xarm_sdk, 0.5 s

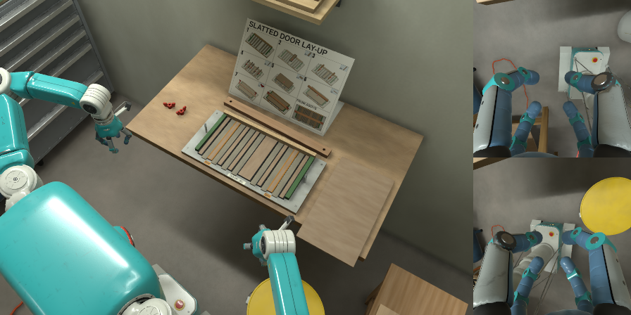R 399 -296 915, 15 34 -93, -68 -65 -35, 36, tips 0 -25 123, 24 0 123, 0 24 123, -24 0 123. L 359 291 934, 1 0 -100, 71 -70 1, 44, tips 0 29 123, 29 0 123, 0 -29 123, -29 0 123. Base. Camera 65 -539 2005, 40 38 -84, 66 -75 -3
right.set_servo_cartesian([399.0, -296.0, 915.0, -159.2, 7.7, -43.3])
right.set_gripper_position(240)
right.move_thumb(0.0, -24.6, 122.9)
right.move_index(24.4, 0.0, 123.1)
right.move_middle(0.0, 24.5, 123.3)
right.move_ring(-24.3, 0.0, 123.1)
left.set_servo_cartesian([358.5, 291.4, 934.5, 179.6, -0.2, 45.5])
left.set_gripper_position(300)
left.move_thumb(0.0, 29.0, 123.1)
left.move_index(29.1, 0.0, 122.9)
left.move_middle(0.0, -28.9, 122.9)
left.move_ring(-29.2, 0.0, 123.2)
base.move(0.0, 0.0, 0.0)

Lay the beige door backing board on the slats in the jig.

right.set_servo_cartesian([455.2, -305.6, 880.3, -125.6, -2.6, -42.3])
right.set_gripper_position(238)
right.move_thumb(0.0, -24.5, 123.6)
right.move_index(24.8, 0.0, 123.2)
right.move_middle(0.0, 24.2, 123.5)
right.move_ring(-24.6, 0.0, 123.2)
left.set_servo_cartesian([358.2, 291.6, 934.6, 179.6, -0.3, 45.5])
left.move_thumb(0.0, 28.6, 123.0)
left.move_index(28.6, 0.0, 122.8)
left.move_middle(0.0, -28.4, 122.8)
left.move_ring(-29.5, 0.0, 123.3)
base.move(0.2, 0.0, 0.0)
